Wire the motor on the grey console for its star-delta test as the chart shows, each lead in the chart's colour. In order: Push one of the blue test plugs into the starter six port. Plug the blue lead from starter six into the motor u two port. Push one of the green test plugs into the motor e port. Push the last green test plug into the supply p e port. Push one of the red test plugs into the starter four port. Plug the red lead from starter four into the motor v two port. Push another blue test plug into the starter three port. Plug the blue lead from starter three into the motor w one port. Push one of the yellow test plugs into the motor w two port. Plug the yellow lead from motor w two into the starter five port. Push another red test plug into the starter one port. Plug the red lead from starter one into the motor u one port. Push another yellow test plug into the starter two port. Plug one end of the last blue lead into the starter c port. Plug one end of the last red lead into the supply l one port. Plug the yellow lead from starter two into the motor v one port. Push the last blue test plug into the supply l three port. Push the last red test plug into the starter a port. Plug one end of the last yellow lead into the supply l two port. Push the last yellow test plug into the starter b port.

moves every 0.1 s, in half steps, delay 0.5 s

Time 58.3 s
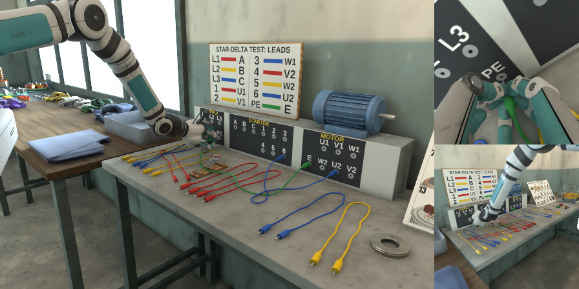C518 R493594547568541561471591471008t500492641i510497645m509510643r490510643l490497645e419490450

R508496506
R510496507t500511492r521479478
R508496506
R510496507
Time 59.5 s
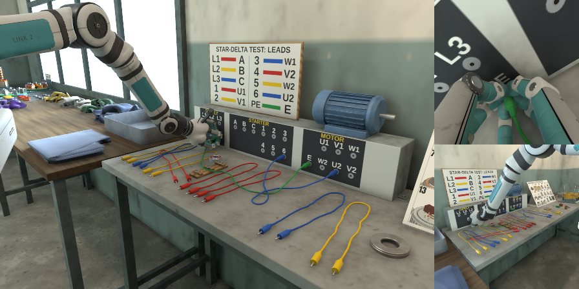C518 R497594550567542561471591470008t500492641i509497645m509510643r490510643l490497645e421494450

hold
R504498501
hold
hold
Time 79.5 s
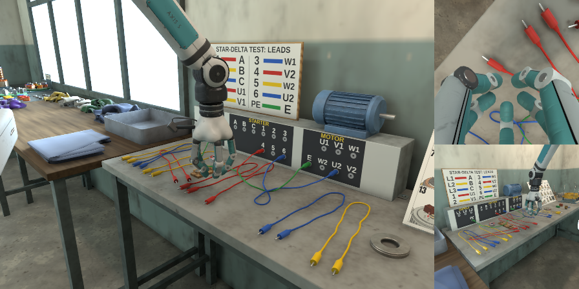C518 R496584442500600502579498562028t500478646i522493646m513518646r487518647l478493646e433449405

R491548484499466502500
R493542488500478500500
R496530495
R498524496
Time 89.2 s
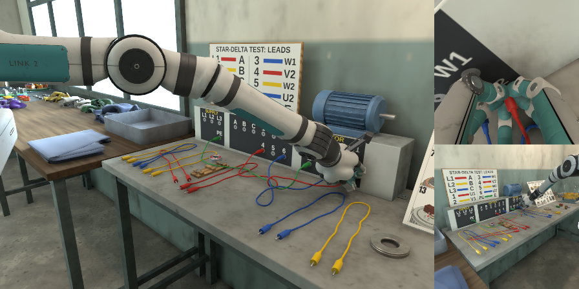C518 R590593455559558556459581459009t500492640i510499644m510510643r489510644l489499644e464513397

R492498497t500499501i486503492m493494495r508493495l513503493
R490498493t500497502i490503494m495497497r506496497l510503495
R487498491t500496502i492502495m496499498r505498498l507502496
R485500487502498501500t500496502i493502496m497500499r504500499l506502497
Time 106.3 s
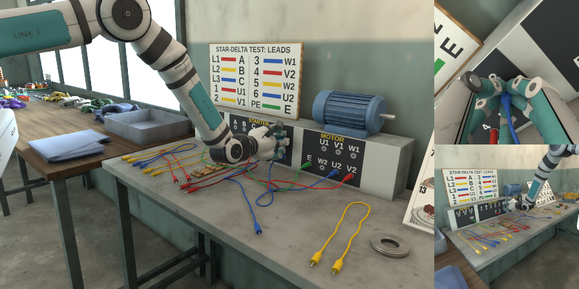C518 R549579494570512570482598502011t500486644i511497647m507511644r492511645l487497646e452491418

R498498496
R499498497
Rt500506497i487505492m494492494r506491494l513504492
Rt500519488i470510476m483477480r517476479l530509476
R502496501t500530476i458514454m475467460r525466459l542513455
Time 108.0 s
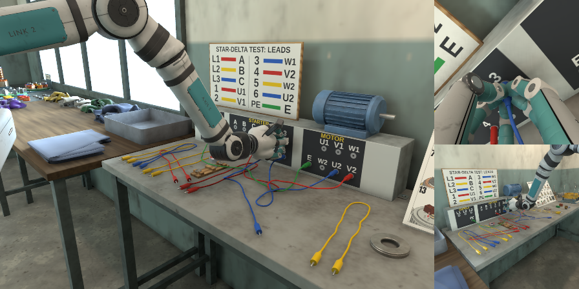C518 R549579493570514570480598500006t500492641i509497645m507509643r492510644l490497645e452490418

hold
hold
R507502505
hold
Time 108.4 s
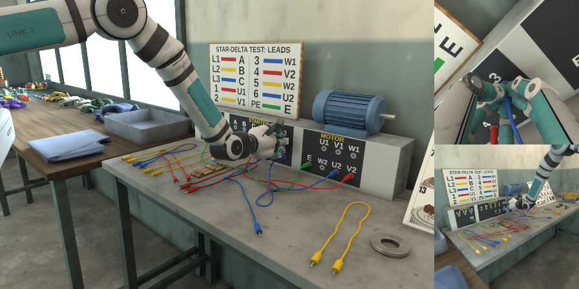C518 R549579493570514570480598500006t500492641i509498645m508509643r492510644l490497645e452490418

R505502503t500520485i465511466m479473471r521472470l535512467
R502502501t500506496i488504492m493491493r507490493l512504492
R499502497t500499500i499500500m500499500r500499500l501500500
R499502497i500500499m500501500r500501500l500501500
R496500495t500500499i500501499l500501499
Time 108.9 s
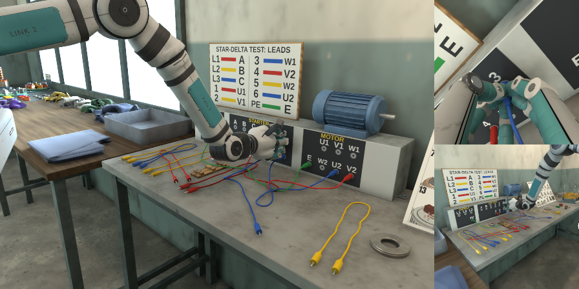C518 R549579493570514570480598500006t500492641i509497645m508509643r492510644l490496645e452489418

R481496482i500501499m500500499r500501499
R463486462499502504500t500499499i501500499m502502499r499502499l499500499
R446464437501508520500t500498499i502499499l498500499
R442446419507516539500t500494502i506498500m503504501r498504501l494498500
R453446402515532563500t500493504i508497501m502505502r498504502l493498501
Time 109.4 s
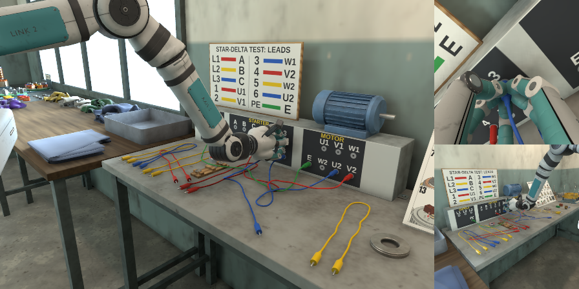C518 R549580493570514570480598500010t500488642i511496646m509510644r490511645l488495646e452489418

R471454393522546581500t500494504m502505502r498504502
R485466395527558584500t500495503i505498501m502504502l496499501
R489478403528564580500r499502501l498499501
R490486416527566570500t500498501
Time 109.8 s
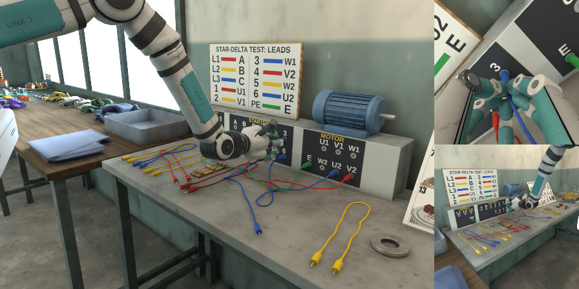C518 R542577485570519568474596500014t500487641i512496645m510512643r490513644l487496645e450479415

R493488425528566562500m500501501
R494492431524566557500
R496494432522568554500
R495496433522568549500
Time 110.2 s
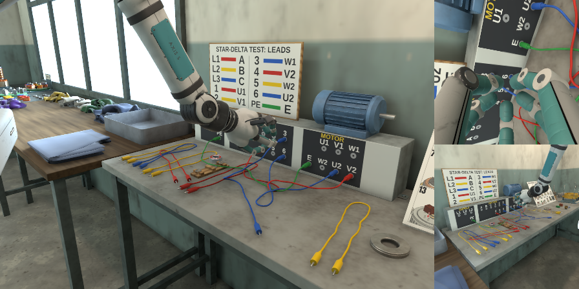C518 R534568463571548551433568530025t500480645i520494646m512517645r488517646l480494646e438454405

R495500436518566544500
R496504434515566542500
R495514433514572543500
R496524425513584548500
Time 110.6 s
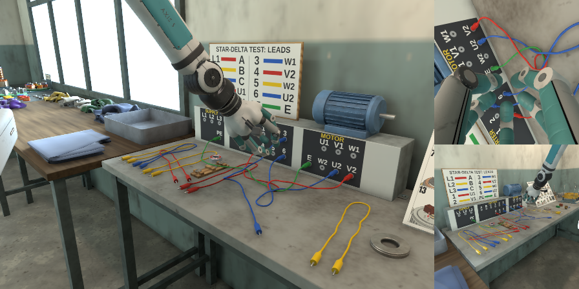C518 R532567446561573530436524573028t500478646i521493646m513518647r487518646l479493646e431446398

R495536419509590550500
R494548416506588548500
R493552425502574540500
R493548439499554530500
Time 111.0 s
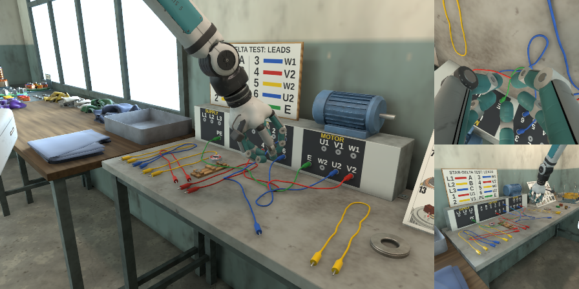C518 R531568432544588515478495597028t500478646i521493646m513518647r487518646l479493647e432445395

R495532461499532519500
R497512483500514507500
hold
hold
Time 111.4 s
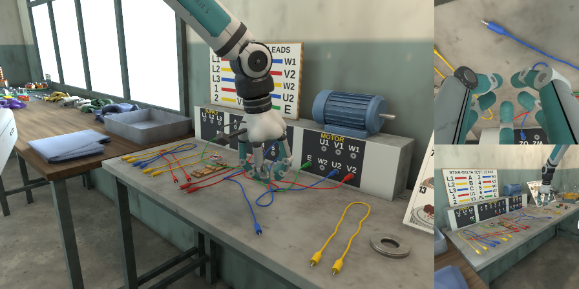C518 R529576414515599502545491589028t500478646i521493646m513518647r487518646l479493647e441452391

hold
hold
hold
R497500501
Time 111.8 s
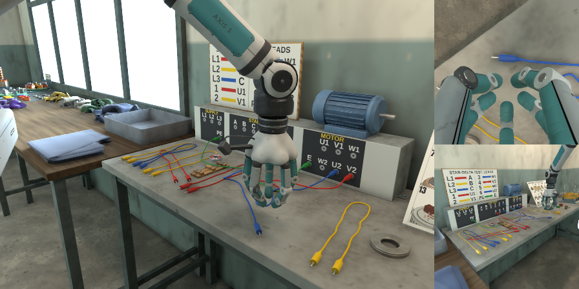C518 R528584405499600500568501573028t500478646i521493646m513518647r487518646l479493647e448460389

hold
hold
hold
R492510497500476500500
R486522495500450500500
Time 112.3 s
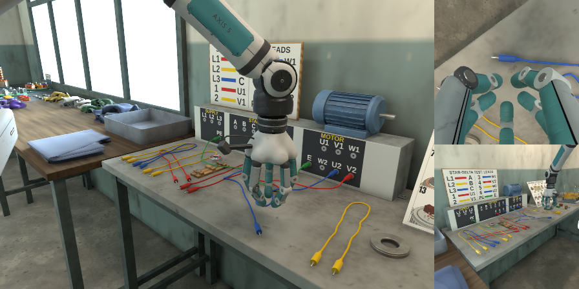C518 R528584405499600500568501573028t500478646i521493646m513518647r487518646l479493647e448460389

R485526494500434500500
R486522495501428498500
R486522495501426498500
R486524495500430500500
R488534497500450500500
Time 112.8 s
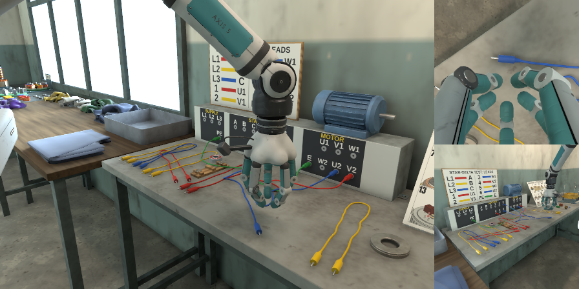C518 R527585406499600500563501578028t500478646i521493646m513518647r487518646l479493647e448460389

R491540496500474500500
R495538497500490500500
R497530498
R498514499
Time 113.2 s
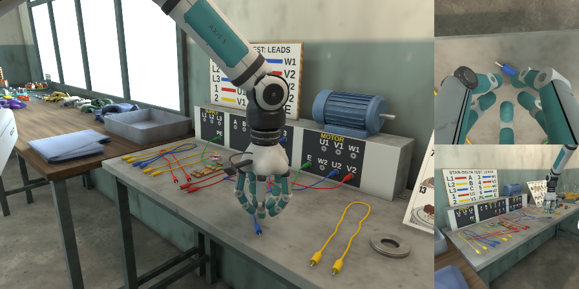C518 R524591405500600500515500599028t500478646i521493646m513518647r487518646l479493647e449461389

hold
Rt500499501
hold
Rt500501500i499500500m499498500r501499500l501501500
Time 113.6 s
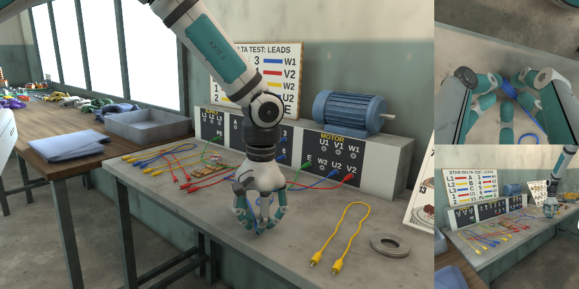C518 R522599404500600500490500599028t500478646i521493646m513518647r487518646l479493647e451464389

R498494499t500504500i496501500m497496500r502496500l504502500
R498486499t500505500m497495500l505502500
R498484499t500505500i496502500m499499499r501500500l505501500
R499486497t500499500i496502500m500500499r500501500l505501500
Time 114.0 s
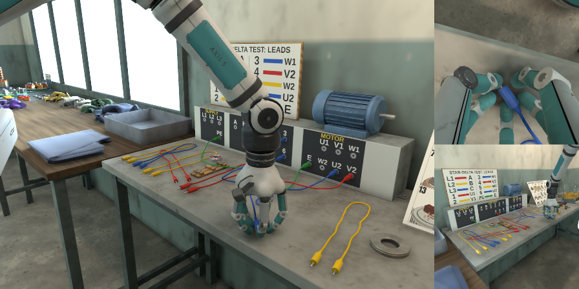C518 R522601404500600500490500599029t500478647i521493646m513518647r487518646l479493647e452466390

R499490497i496502501l505502500
Ri496501501l505502500
Ri495501500l505502500
Ri494502500l506502500
Rt500502499i496501498m498498499r502497499l504501498
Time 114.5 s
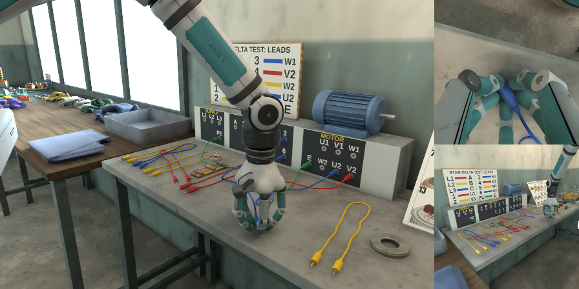C518 R522599404500600500490500599023t500482647i518494646m512516647r488516647l483495647e451464389

Rt500503499i496501497m497497499r503496498l504501497
hold
Ri496501497l504501497
R499498502t500502499i494502497m497497498r503497498l506501497
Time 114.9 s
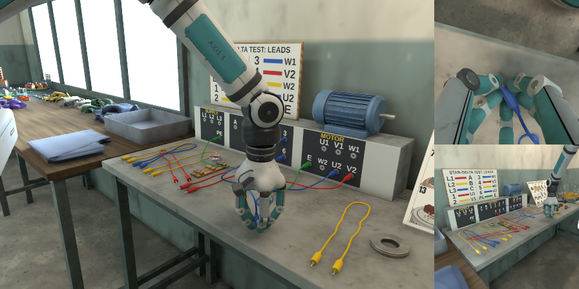C518 R522598404500600500490500599026t500480647i514496648m513516647r487517647l488496648e451464389

R497496508t500506497i488503493m494492494r507492495l512503493
R497496515t500511494i482505488m490487490r511487490l518505488
R498496518t500511494i480506487m489486490r511486490l520506487
R497496515i480505487m489489491r510489491l520505487
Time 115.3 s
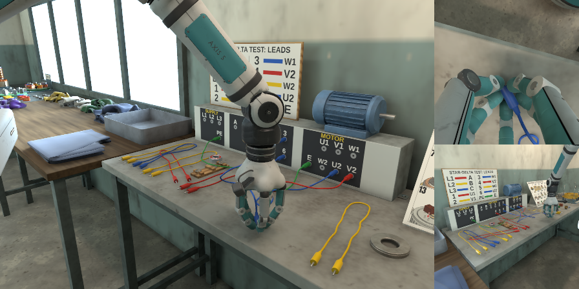C518 R522598404500600500490500599022t500482646i513496647m512515647r488515646l488497647e451464389

R497496508t500506497i480505487m489490492l520505486
Rt500502499l518506488
Rm490491493r510491493
Rm490492493l519506487
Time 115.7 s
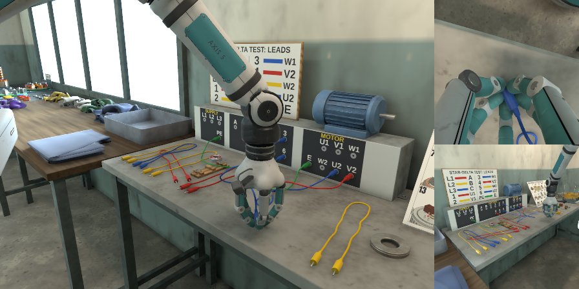C518 R522598406500600500490500599016t500484645i512497646m511512645r490512645l489497646e451464390

Rt500505497i476507483m487489490r512488490l524507482
Rt500512492i468509473m482481481r518480481l533510471
R498494499t500513491i467510471m481480480r518480480l534511469
R499478502r519480479l534511468
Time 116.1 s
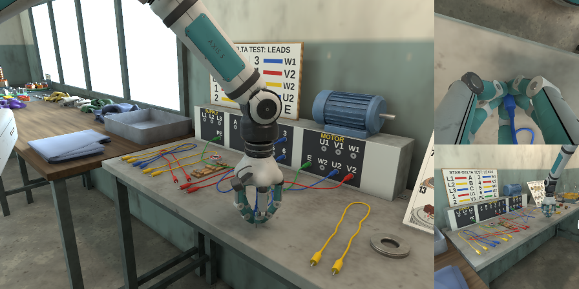C518 R522597408500600500490500599010t500490642i511497646m510510644r491510644l490497646e450464391

R499460504i467510470l533510470
R497454505m481481480
R497456505
R498474503i467510471
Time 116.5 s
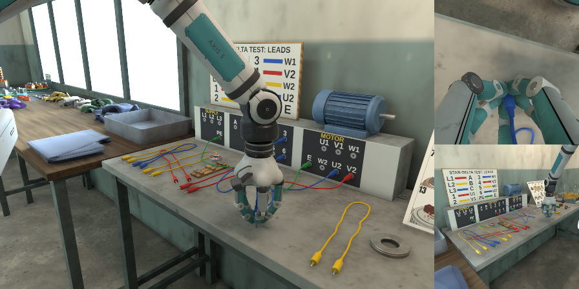C518 R522597408500600500490500599009t500490642i511497645m509510644r491510644l490497646e450464391

Rt500511493
hold
hold
R508476506500492493500
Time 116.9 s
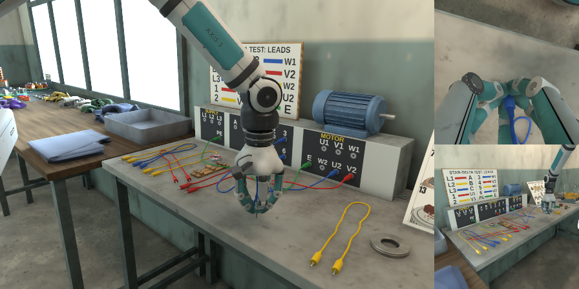C518 R522590409500600500490500599008t500491642i510497645m509510643r491509643l490497646e448460391

R523454516499482484500t500510493i467510470m480482480l534511469
R540440527494462469500
R552442533490442454500
R559452538489430449500
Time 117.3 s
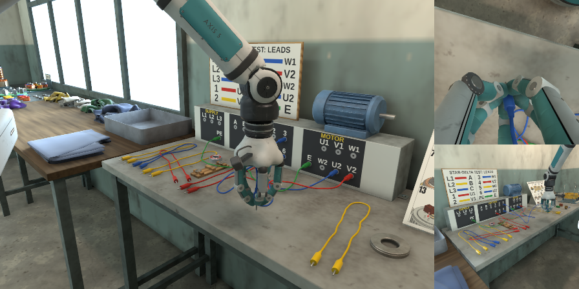C518 R522587410500600500490500599008t500491642i510497645m509510643r491509643l490497646e446458391

R561468539486426449500
R563484539485424448500
R563494536485424448500t500509494i466510469m480482481r520481479l534511468
R563502536483424450500
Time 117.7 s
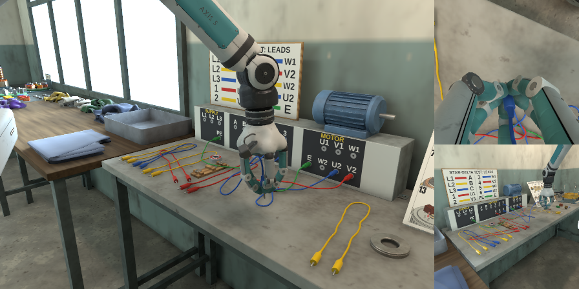C518 R527580413512599499475504597008t500491642i510497645m509510643r491509643l490497646e442454392

R566506535483424447500m479482481
R568510535484424445500
R570510536488426443500
R573514538490430440500l535511467
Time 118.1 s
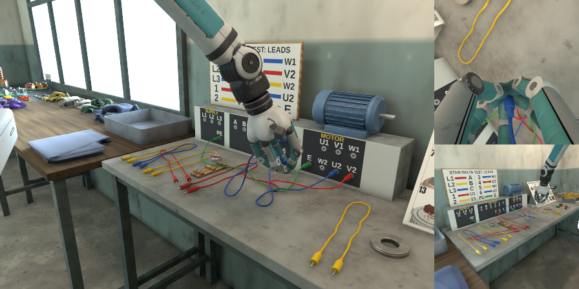C518 R542572422548588506434531569008t500491642i510497645m509510643r491509643l490497646e438450394

R577516540492434437500t500509495
R574518544495444441500m479483481r521481479
R571520541497456447500t500515489i468510473m482478478r518478478l533511472
R561520539498470460500m482477478
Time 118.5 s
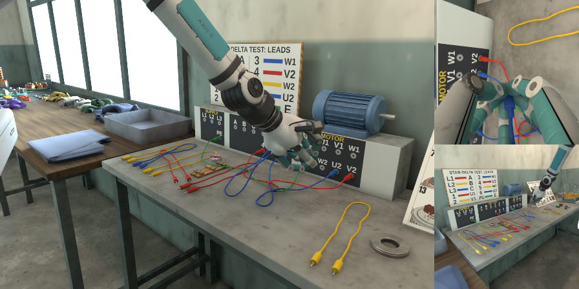C518 R557572431568567530427566520008t500491642i510497645m509510643r491510643l490497646e446458393

R546518532
R531510521502498494500
hold
R503500499
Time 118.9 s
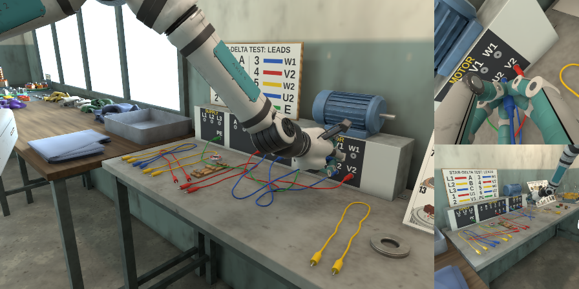C518 R574575442569539561462591486008t500491642i510497645m509510644r491510643l490497646e459479390

hold
hold
hold
hold
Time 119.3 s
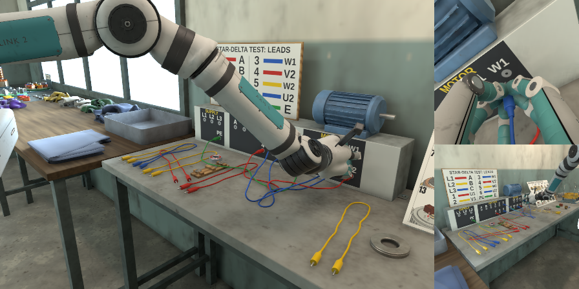C518 R584578450566527570481596481008t500491642i510497645m509509643r491509643l490497646e464498391

R502500501
R505500503
R507500505
R507498507
R507496507
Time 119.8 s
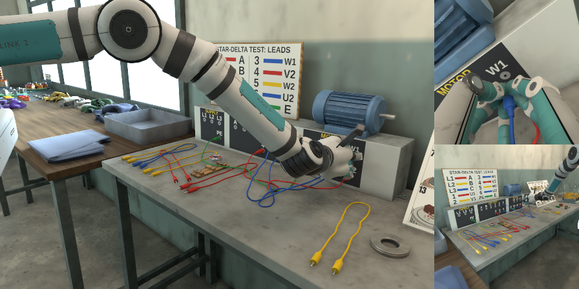C518 R585578450566527570481596481008t500491642i510497645m509509643r491509643l490497646e464499391

R505498506
R505498506
R504498508
R505496506
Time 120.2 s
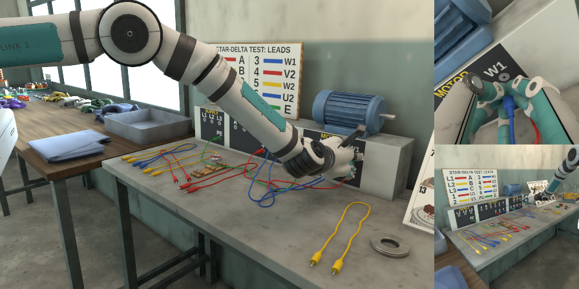C518 R586579451566527570481596481008t500491642i510497645m509509643r491509643l490497646e465501391

R507498507
R509498508
R509498508
R509498508
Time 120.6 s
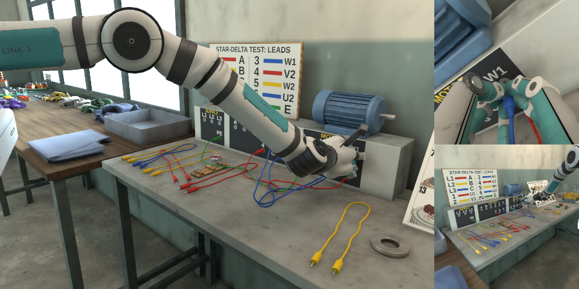C518 R588579453566527570481596481007t500491642i510497645m509509643r491509643l490497646e465503392

R510498510
R510498510
R513498513
R516498516
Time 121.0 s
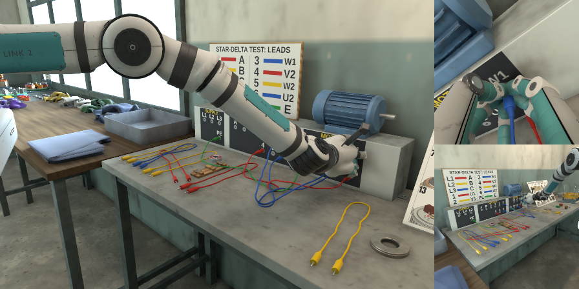C518 R589579454566527570481596481007t500491641i510497645m509509643r491509643l490497646e465506393

R500500500
hold
hold
hold
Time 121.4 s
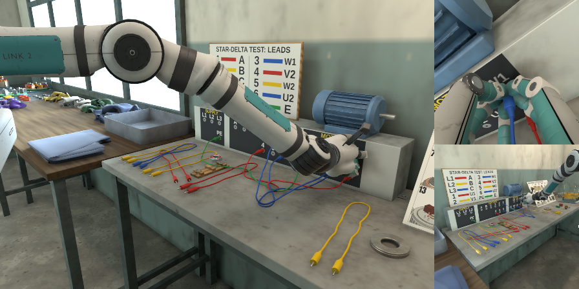C518 R590579455566527570481596481007t500492641i510497645m509510643r491509643l490497646e465508393

hold
hold
R498498499t500512492i471509476m483480481r517480481l530509475
R495498497t500503498i485505489m490490492r510490492l516505488
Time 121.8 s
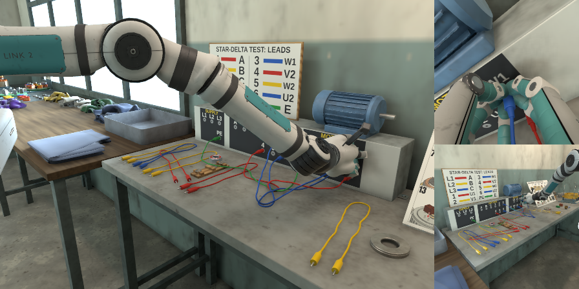C518 R590579455566526570481596481007t500492641i510497645m509509643r491509643l490497646e465507393

Rt500492504i503499499m500503501r501503501l497499498
R493498495t500488505i510497501m503507503r497508503l490497501
R491496492500502500500t500488505i510497501m503509503r497509503l489497501
R490494490498504499500i509497502
R488496489498506499500t500498501i503499501m501503501r498502501l497499501
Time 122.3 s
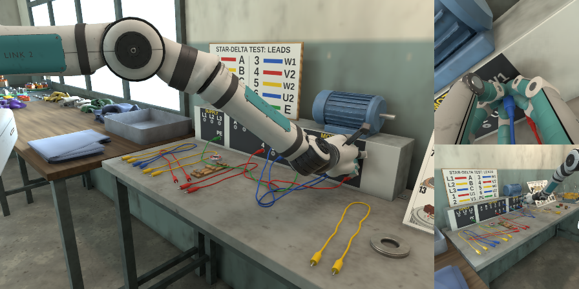C518 R590579455566526570481596481008t500491641i510497645m509510643r491509644l490497646e465507393

R485498490500506500500m501500500
Rt500501499m500499500r500499500
hold
hold
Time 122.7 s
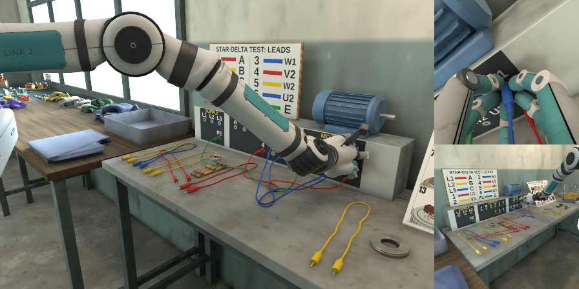C518 R589579454567527569481596481025t500479647i519494646m512516646r488516646l481494646e465504393

hold
Rt500503500i496501500m498497500r502497500l504501500
Rt500504501i495502500m497496500r503496500l506502500
R500496500t500504501i495502500m497496500r503496500
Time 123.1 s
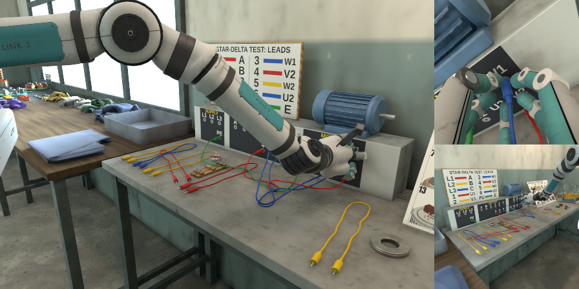C518 R587579452569527567481596482027t500479646i521493647m512517647r487517647l480493647e464500393

Rt500505500i495502500m497496500r504496500l506502499
R500498500t500506500i495502500m497496500r503496500l506502500
R500498500t500506500i494502500m497495500r504495500l506502500
R502496504t500506499i494502499m499499499r500500499l505502499
R504496505t500502499i497501499m498497498r502497498l503501498
R507498507t500517489i476507483m484479483r516478483l525508483
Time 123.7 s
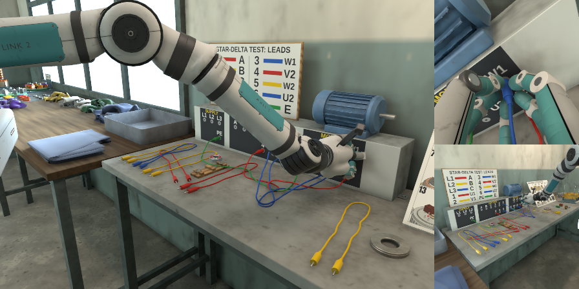C518 R587579452569527567481596482019t500482647i517495647m510514647r490514647l484495647e464500393

R509500508t500530476i460512462m474464462r526464462l541512461
R508498510t500538464i453515442m470459442r530458442l548515441
R509498511t500536465m470459443l547515442
R513498513t500535466i454514444l546514443
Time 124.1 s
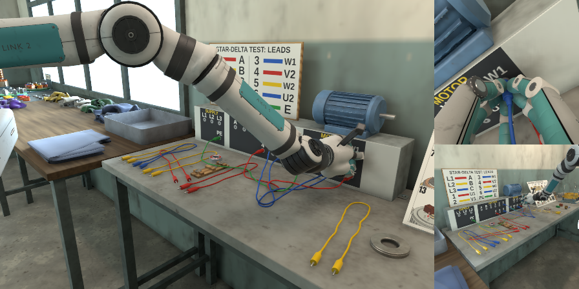C518 R588579453569527567481596482011t500488647i512497648m509512648r492512648l488496648e464501393

R514498515t500535467
R518500517t500534468
R520500521
R521500522
